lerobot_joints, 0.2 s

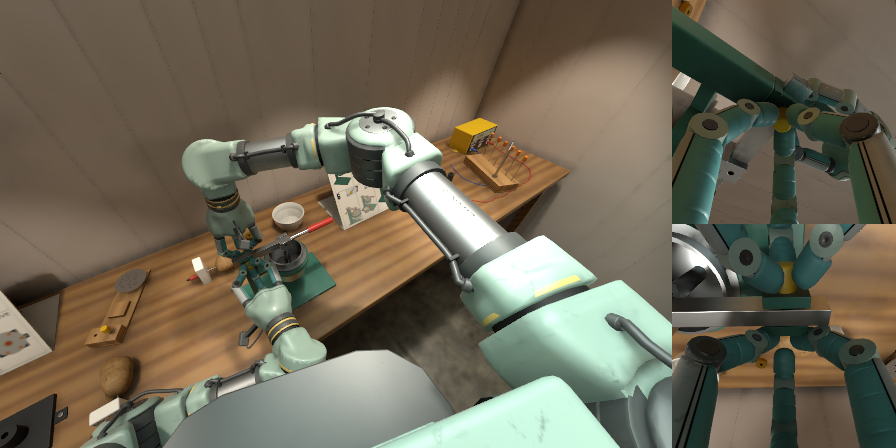R joints 95 0 -102 75 122 -91 25, 531 80 214, 7 4 -100, 23 97 6, 10, tips 0 -13 146, 11 8 147, -11 6 146. L joints 31 13 -82 115 -10 -137 13, 473 65 205, 95 30 1, -28 87 40, 8, tips 0 10 145, 11 -7 145, -11 -6 146. Torso joints 464. Base. Head -17 45. Camera 104 -23 682, 67 -21 -71, -29 -96 0
{"right_j1.pos": 95.2, "right_j2.pos": -0.2, "right_j3.pos": -102.0, "right_j4.pos": 74.5, "right_j5.pos": 122.2, "right_j6.pos": -91.1, "right_j7.pos": 24.7, "right_grip.pos": 7, "right_thumb_x.pos": 0.0, "right_thumb_y.pos": -12.7, "right_thumb_z.pos": 146.1, "right_index_x.pos": 10.6, "right_index_y.pos": 8.4, "right_index_z.pos": 146.7, "right_middle_x.pos": -10.7, "right_middle_y.pos": 6.5, "right_middle_z.pos": 146.4, "left_j1.pos": 30.8, "left_j2.pos": 12.8, "left_j3.pos": -82.2, "left_j4.pos": 115.2, "left_j5.pos": -10.4, "left_j6.pos": -136.6, "left_j7.pos": 12.6, "left_grip.pos": 6, "left_thumb_x.pos": 0.0, "left_thumb_y.pos": 10.4, "left_thumb_z.pos": 145.3, "left_index_x.pos": 11.0, "left_index_y.pos": -6.8, "left_index_z.pos": 145.2, "left_middle_x.pos": -11.2, "left_middle_y.pos": -6.2, "left_middle_z.pos": 145.6, "t1.pos": 464.5, "forward.pos": 0.0, "left.pos": 0.0, "turn_left.pos": 0.0, "pan.pos": -17.1, "tilt.pos": 45.3}

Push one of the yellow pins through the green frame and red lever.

{"right_j1.pos": 95.1, "right_j2.pos": -0.5, "right_j3.pos": -101.9, "right_j4.pos": 74.1, "right_j5.pos": 122.7, "right_j6.pos": -91.3, "right_j7.pos": 24.4, "right_grip.pos": 9, "right_thumb_x.pos": 0.0, "right_thumb_y.pos": -15.7, "right_thumb_z.pos": 147.1, "right_index_x.pos": 14.5, "right_index_y.pos": 1.0, "right_index_z.pos": 146.6, "right_middle_x.pos": -11.0, "right_middle_y.pos": 6.7, "right_middle_z.pos": 146.6, "left_j1.pos": 30.9, "left_j2.pos": 12.9, "left_j3.pos": -82.0, "left_j4.pos": 115.0, "left_j5.pos": -10.3, "left_j6.pos": -136.4, "left_j7.pos": 12.6, "left_grip.pos": 4, "left_thumb_x.pos": 0.0, "left_thumb_y.pos": 10.5, "left_thumb_z.pos": 145.3, "left_index_x.pos": 11.0, "left_index_y.pos": -7.3, "left_index_z.pos": 145.2, "left_middle_x.pos": -11.3, "left_middle_y.pos": -6.6, "left_middle_z.pos": 145.6, "t1.pos": 464.5, "forward.pos": 0.0, "left.pos": 0.0, "turn_left.pos": 0.0, "pan.pos": -17.1, "tilt.pos": 45.3}
